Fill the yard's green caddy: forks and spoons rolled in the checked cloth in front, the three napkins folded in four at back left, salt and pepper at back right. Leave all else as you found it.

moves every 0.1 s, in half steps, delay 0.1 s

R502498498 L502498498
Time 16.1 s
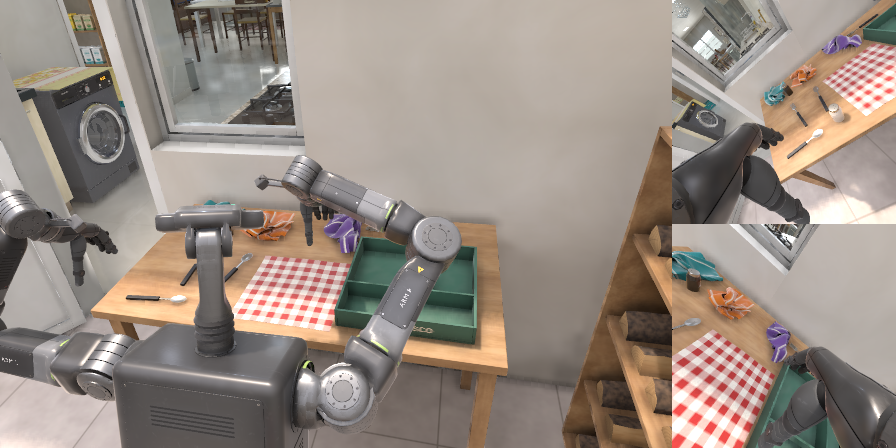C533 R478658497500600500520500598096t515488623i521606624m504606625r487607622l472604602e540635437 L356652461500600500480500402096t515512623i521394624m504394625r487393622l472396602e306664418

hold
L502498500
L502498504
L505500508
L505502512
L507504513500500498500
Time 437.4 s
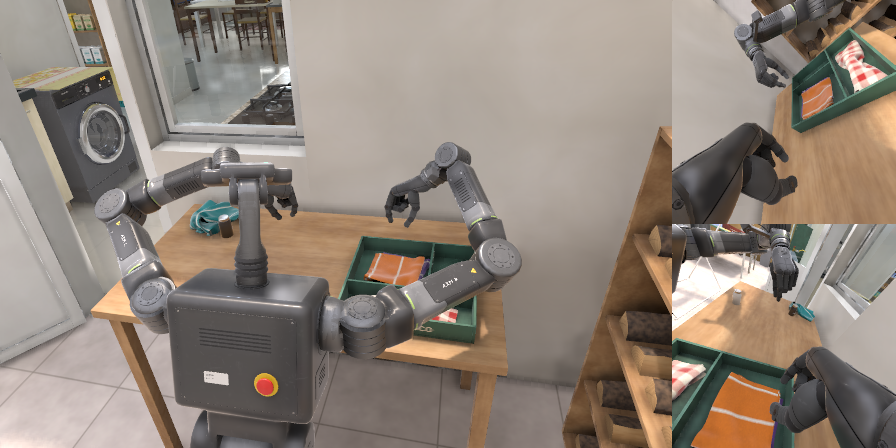C533 R533671522480596481413492548017t515524624i515570625m507543574r490540566l479539559e577662455 L453666530510597522402513485011t515472625i516435625m506456574r490460566l478461560e351646506

R478486504487528515500 L407500538499474492500
R476486504487530515500 L409502538499474492500
R476486504485532517500 L411506538499474492500
R476486502487532517500 L415506535499476492500
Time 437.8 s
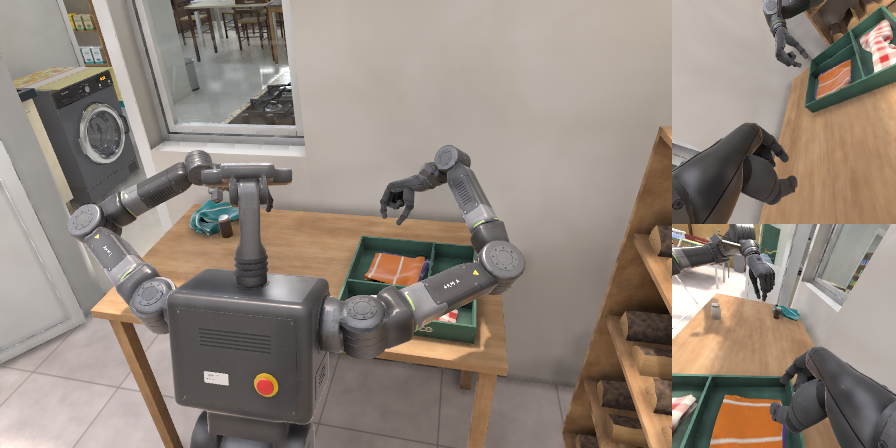C533 R527669523465591478427488567017t515524624i515570625m507543574r490540566l479539559e579662451 L433667538512596524408520466011t515472625i516435625m506456574r490460566l478461560e334653494

R476486504487532517500 L415508535499476492500
R476486504487530517500 L419510535499476492500e462516453
R476486504485530517500 L421512535499476492500
R476486502485530517500 L423512535499478494500
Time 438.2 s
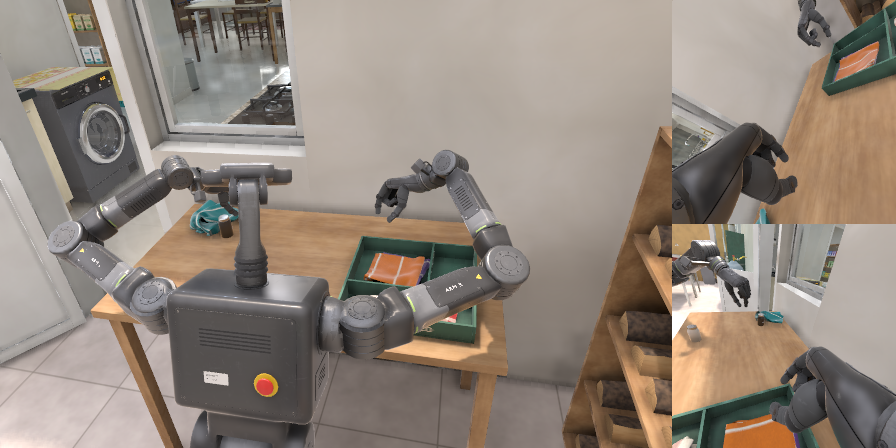C533 R523666524452585479442487580017t515524624i515570625m507543574r490540566l479539559e580663449 L419669544513596525415524453011t515472625i516435625m506456574r490460566l478461560e328656487

R476488502487530515500 L425514534499478494500
R478488502489530515500 L429516534499478494500
R478488502489528515500 L433516534499478492500
R480486502489528515500 L436518531499480494500
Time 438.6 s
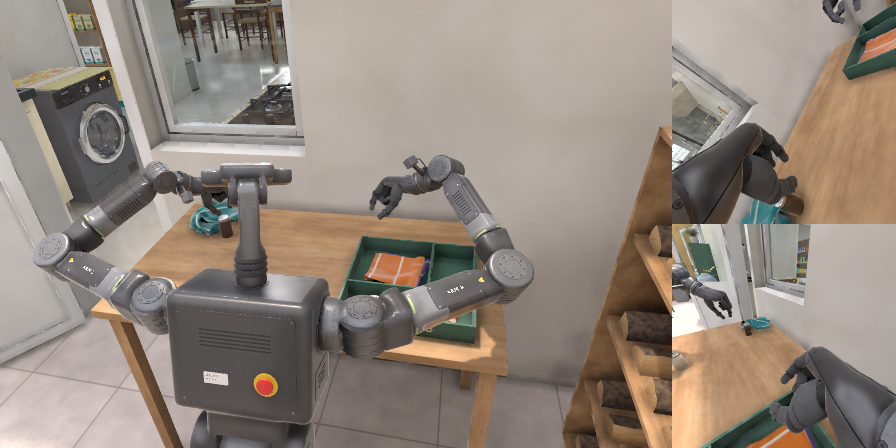C533 R518664525440578482460490591017t515524624i515570625m507543574r490540566l479539559e581663446 L404671551514595526424527441011t515472625i516435625m506456574r490460566l478461560e323660479

R480488502489526513500e505488484 L438518531499482494500
R482488500489524513500e503490488 L442522529499482494500
R484490499491522511500e503496490 L446522529499482494500
R486490499491518511500e501496494 L450524528500482496500
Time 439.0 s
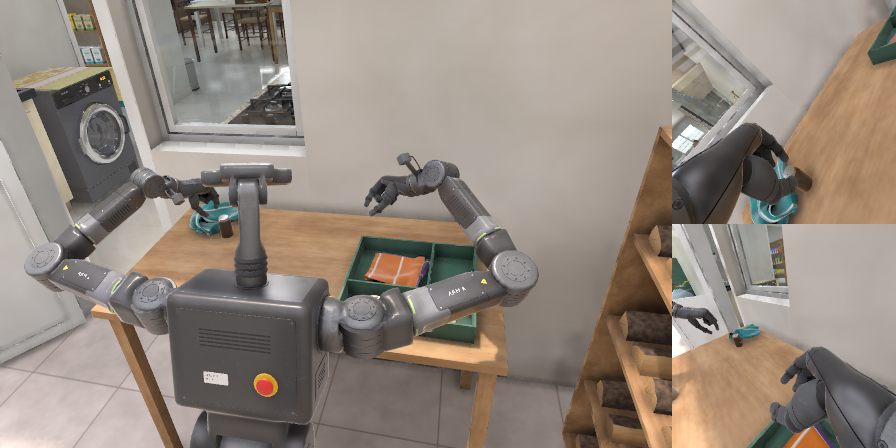C533 R514662526430571488477494597017t515524624i515570625m507543574r490540566l479539559e582661442 L392675558515595527433530432011t515472625i516435625m506456574r490460566l478461560e320663474

R486492499493516509500 L456524528500484496500
R490492501495514508500 L458524528500484496500
R490494499495512506500 L462526525499486494500
R496496498496508504500 L468526525499486494500
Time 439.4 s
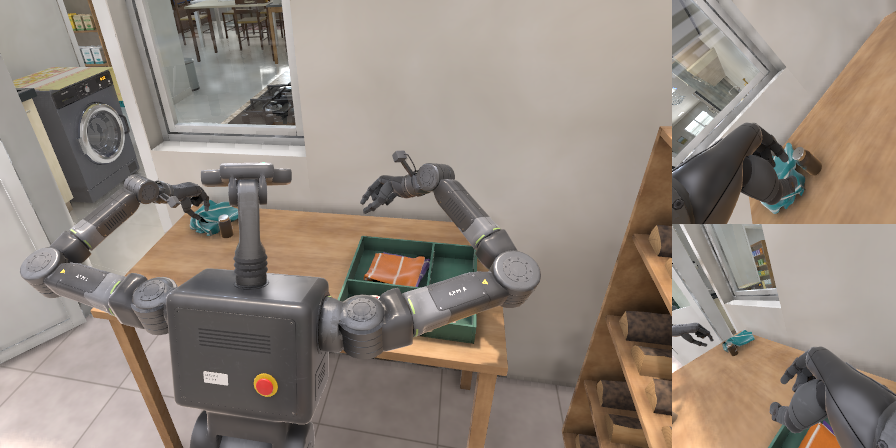C533 R511660527425565492489498599017t515524624i515570625m507543574r490540566l479539559e582661441 L383681564515595529442532425011t515472625i516435625m506456574r490460566l478461560e318664471

R498496498 L472528522502486496500
L476526522502488498500
L482526520500490498500
L485524517500490496500
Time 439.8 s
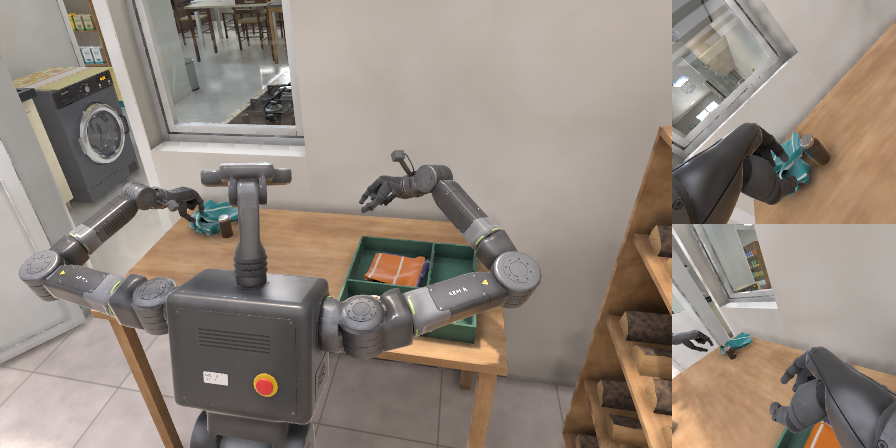C533 R510660527423564494492500600017t515524624i515570625m507543574r490540566l479539559e582661440 L377686568515594530450533420011t515472625i516435625m506456574r490460566l478461560e318665470

L489524515500490496500
L491522513500490498500
L497518512502494498500
L499512506
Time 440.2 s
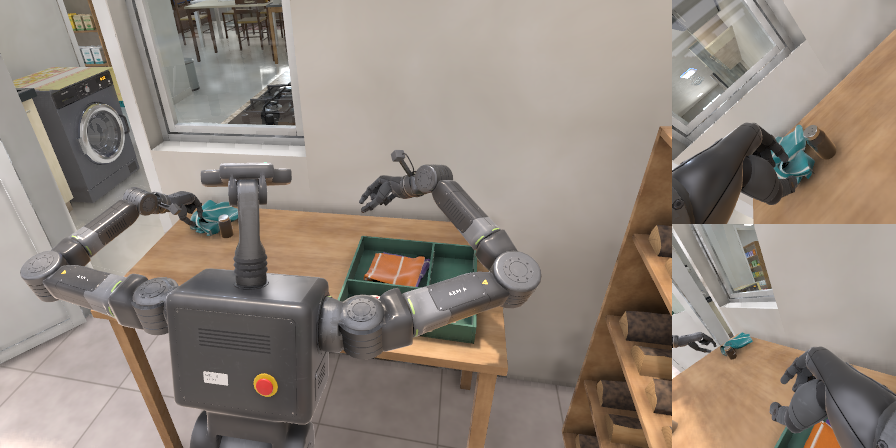C533 R510660527423564494492500600017t515524624i515570625m507543574r490540566l479539559e582660440 L375691572515594530456534417011t515472625i516435625m506456574r490460566l478461560e318666470

L500504502500498500500
L500498498
hold
hold
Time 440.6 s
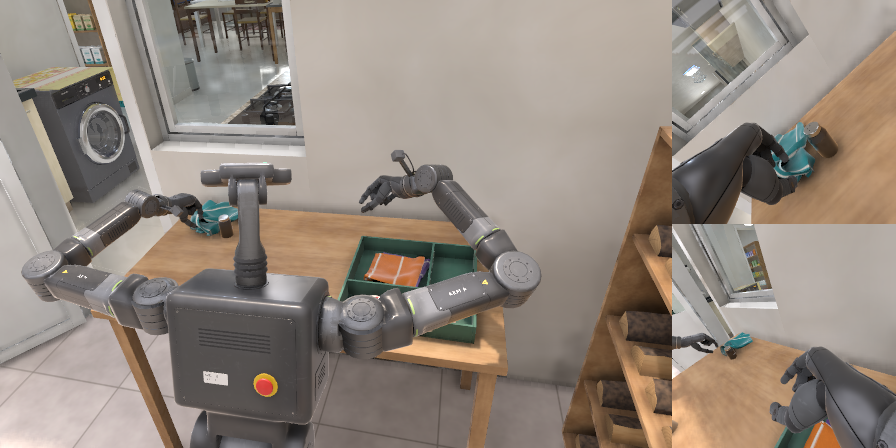C533 R510660527423564494492500600017t515524624i515570625m507543574r490540566l479539559e582660440 L375693573515594531458534416011t515472625i516435625m506456574r490460566l478461560e318666471

hold
hold
R504500498 L504496498
hold
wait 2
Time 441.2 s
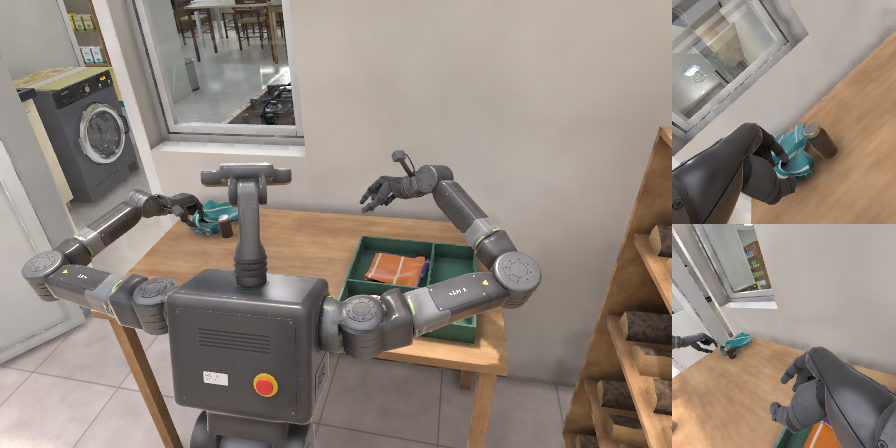C533 R510660527423564494492500600017t515524624i515570625m507543574r490540566l479539559e583661440 L375693573515594531458534416011t515472625i516435625m506456574r490460566l478461560e318666471

L502504498506498498500t500498500i499501500
L504508498510496495500t500496499i500502500l501500499
L504516498513494493500t501491498i501507499m500500498r500500498l501499498
L504518500517494491500t500498500i500501500m500500501r501500500l501500500
L506522501521492490500t500495499i500504499m500500499r500500499l500500499
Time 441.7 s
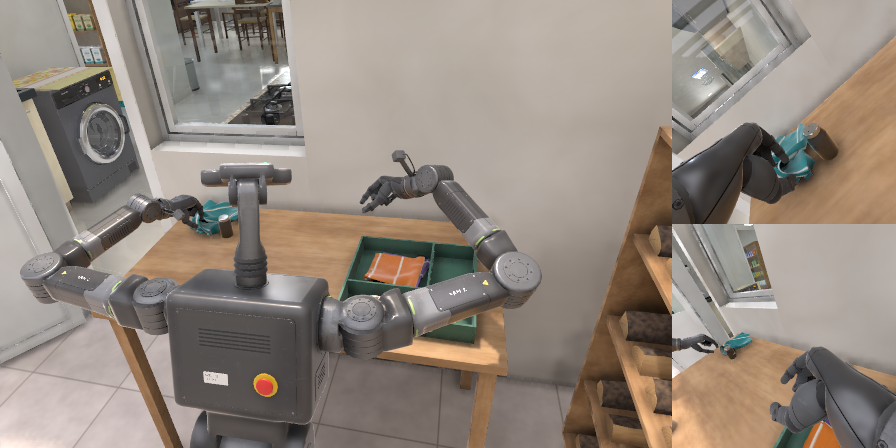C533 R510660527423564494492500600017t515524624i515570625m507543574r490540566l479539559e583661440 L376695573517591537461541417004t516466623i516439625m506456573r490460565l479461559e317667468

L508524503523492490500t499504501i499498501m500500501r500500501l500500501
L508524505519492490500
L511522507515496493500
L509520509i500499500
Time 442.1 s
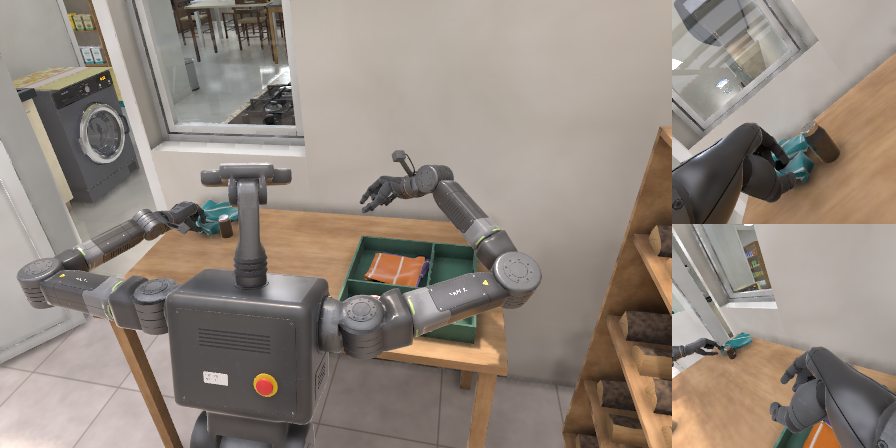C533 R510660527423564494492500600017t515524624i515570625m507543574r490540566l479539559e583661440 L377699575520585549468553421006t515468624i515438626m506457574r490460566l479461559e317668466

L509518509
L505514508
L502508506
L502504502
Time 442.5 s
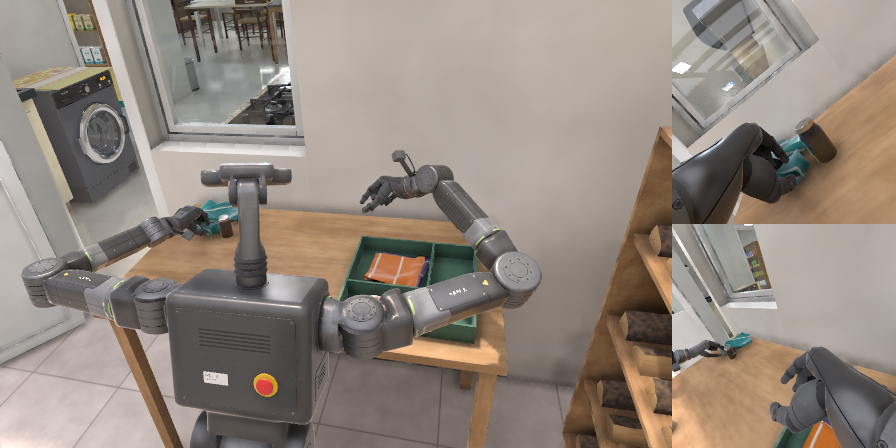C533 R510660527423564494492500600017t515524624i515570625m507543574r490540566l479539559e583661440 L378703577521583552469556423008t515470624i515437626m506456574r490460566l479461559e317669468

L502500500
hold
Lt501499500i500501500
Lt501495499i501505499m500500499
L500496500t500497500i500502500m500500501
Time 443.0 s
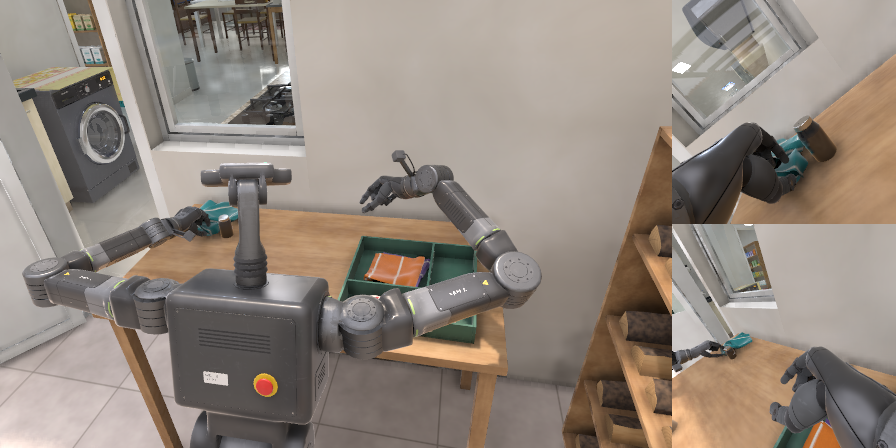C533 R510660527423564494492500600017t515524624i515570625m507543574r490540566l479539559e583661440 L379704577521583552469556423007t515469624i516437625m506456574r490460566l479461559e318669469

Lt500497499i500503499m500500501
Lt500494498i500506498m500500498r500500498l500500499
Lt500499500i500501500m500500499r500500501l501500500
Lt500496499i500504499m500500499r500500499l500500499
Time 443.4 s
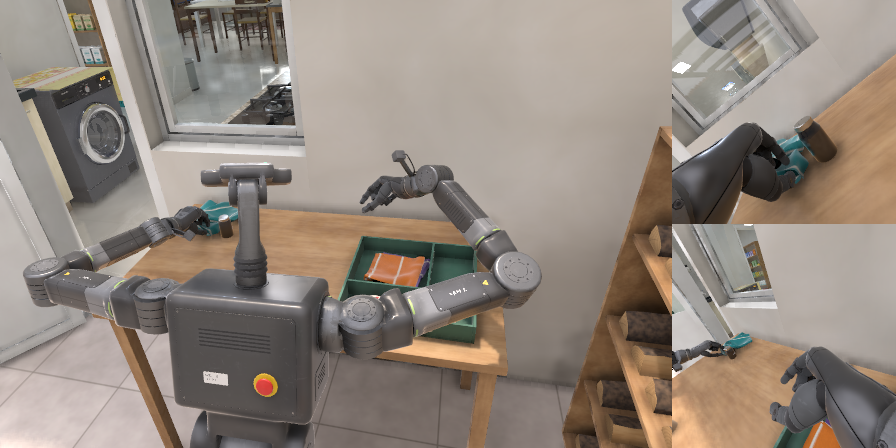C533 R510660527423564494492500600017t515524624i515570625m507543574r490540566l479539559e583661440 L379704578521583552469556423000t515463623i516443624m506456573r490460565l479461559e318669469

Lt501492498i501507498m500500497r500500497l500500497
Lt500502501i500499501m500500501r500500501l500500501
Lt500503501i500497501r500500501l500500501
Lt500497499i500503499m500500501r500499500l501500500
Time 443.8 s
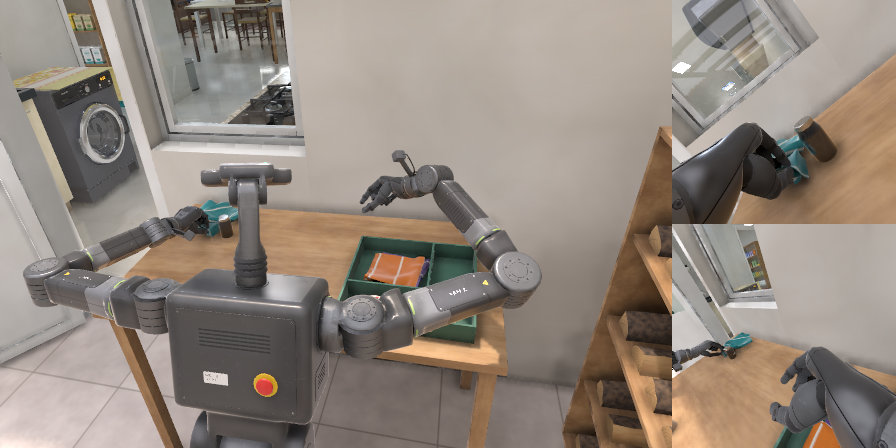C533 R510660527423564494492500600017t515524624i515570625m507543574r490540566l479539559e583661440 L379704578521583552469556423000t516461623i516445624m506456572r490460564l478461557e318669469

Lt501489496i502511496m500500497r500500497l501500497
Lt499501501i499498501m500500501r500500501l500500501
L502496500t500502501i500497501
Lt500496499i500503499m500500501r500500501l500500501
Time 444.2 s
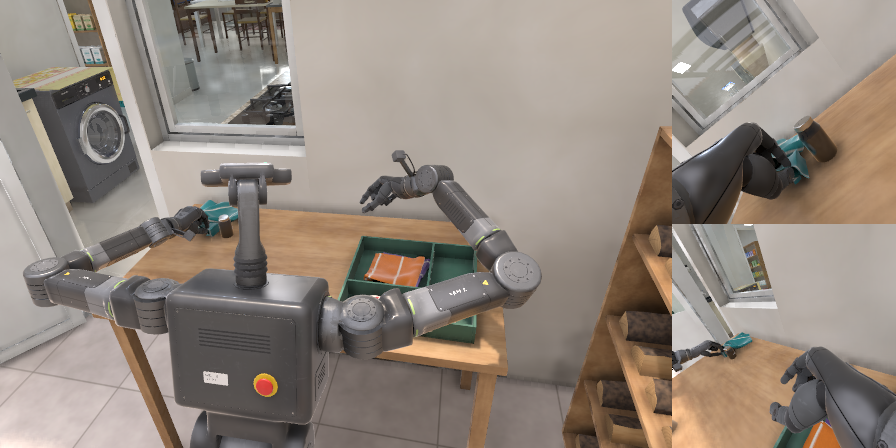C533 R510660527423564494492500600017t515524624i515570625m507543574r490540566l479539559e583661440 L379704578521583552469556423000t515461623i516445624m506457573r490460565l479461558e318669469

Lt501489496i502510496m500500497r500500497l501500497
Lt501489496i502511496r500500497l501499497
Lt499503501i499496501m500500501r500500502l500500501
Lt500498500i500501500m500500502r500500502l500500502
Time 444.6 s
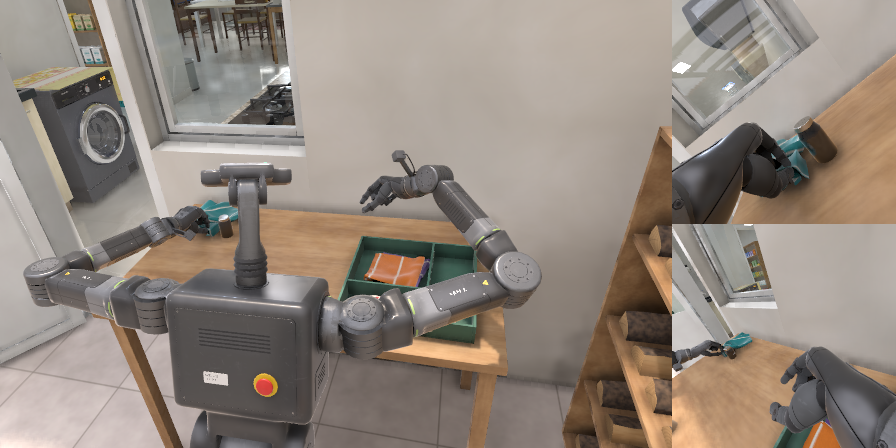C533 R510660527423564494492500600017t515524624i515570625m507543574r490540566l479539559e583661440 L379704578521583552469556423000t516460623i517446624m506457571r490460563l479460557e318669469

Lt501492498i501507498m500500498r500499499l500500499
Lt502489496i502511496r500500497
Lt501489496r500500497
Li501510496m500500497r500500497l501499498
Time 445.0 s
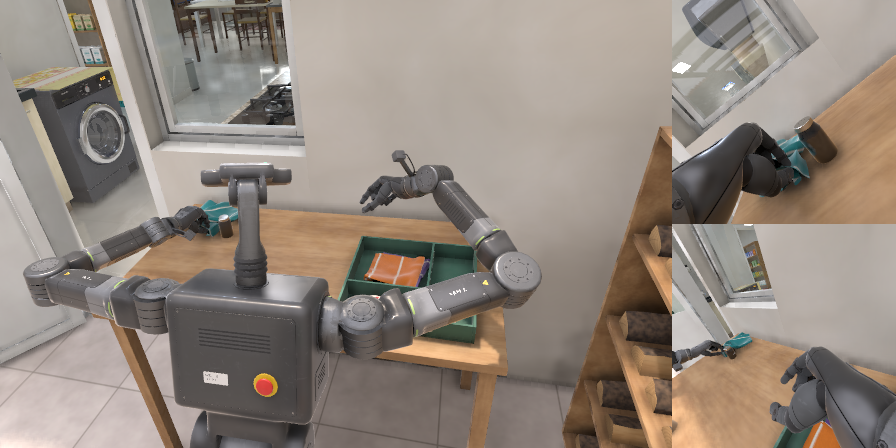C533 R510660527423564494492500600017t515524624i515570625m507543574r490540566l479539559e583661440 L379704578521583552469556423000t515460623i517446624m506456571r490460563l479460557e318669469

Lm500500497l501499498
Lm500500497r500500497l501499498
Lm500500497r500500497l500500498
Lm500500497l500500498
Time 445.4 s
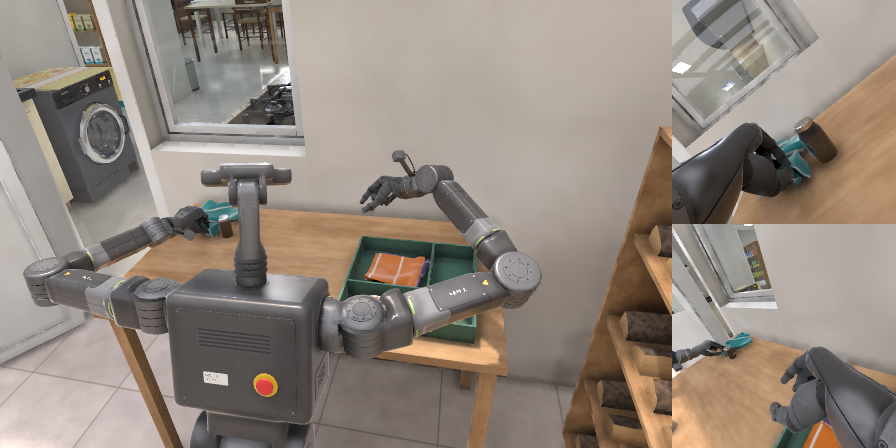C533 R510660527423564494492500600017t515524624i515570625m507543574r490540566l479539559e583661440 L379704578521583552469556423000t515459623i517447624m506456567r490460560l479459554e318669469

Lm500500497r500499498l500500498
Lm500499498l500499498
Lm500499498r499499499
Lr499499499
hold
